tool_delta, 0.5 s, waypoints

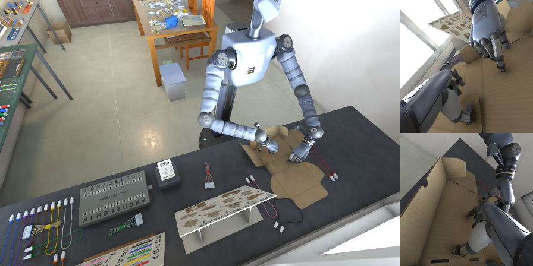R 454 995 614, 2 100 0, 100 -2 9, 54, tips 17 -3 124, 14 87 126, 6 44 68, -10 42 61, -22 40 55. L 583 995 546, -17 97 -17, 68 24 69, 30, tips 16 -16 107, 16 -78 107, 6 -44 74, -10 -40 66, -21 -39 60. Base. Camera 1012, 2 80 60, 100 -2 0

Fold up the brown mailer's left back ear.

R501496522503501499485t498509501i501500500m500500500r500500501l500500500 L499514454492500500501t500500500m500500500r500500500l500500500 B500500500
